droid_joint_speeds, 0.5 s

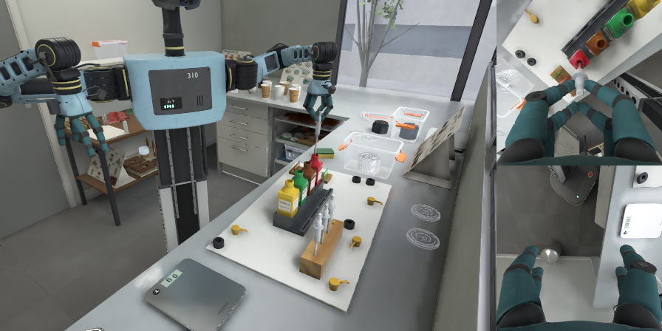R joints 100 93 -71 141 113 -108 18, 279 -300 364, 0 0 -100, 83 56 0, 112, tips 19 -66 131, 19 66 131, -19 66 131, -19 -66 131. L joints 84 131 -70 133 -76 99 -93, 213 468 329, 0 0 -100, -11 -99 0, 9, tips 19 13 131, 19 -12 131, -19 -6 129, -19 6 129. Torso joints 881. Base. Camera 1114 -192 667, -82 35 -45, 39 92 0

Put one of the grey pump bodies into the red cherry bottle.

[0.00, 0.00, 0.00, 0.00, 0.00, 0.00, 0.00, 0.00, 0.000, 0.000, 0.000, 0.000, 0.000, 0.000, 0.000, 0.000, 0.000, 0.000, 0.000, 0.000, -0.10, 0.02, -0.56, 0.07, -0.40, -0.50, 0.00, 1.00, 0.000, 0.000, 0.000, 0.000, 0.000, 0.000, 0.000, 0.000, 0.000, 0.000, 0.000, 0.000, 0.001, 0.000, 0.000, 0.000]
